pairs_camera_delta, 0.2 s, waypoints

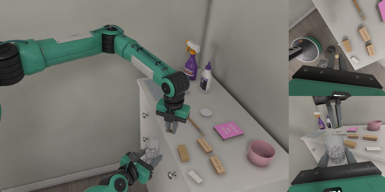R 31 217 867, 61 -29 73, 78 38 -50, 51. L 101 126 878, 1 79 61, 90 26 -34, 14. Camera 1715, 0 -79 -61

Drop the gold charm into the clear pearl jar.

R: position x=+0 y=+0 z=+0 grip=-10 | L: position x=-23 y=-4 z=-31 rotation rx=+0.0 ry=+4.3 rz=+3.4 grip=-14
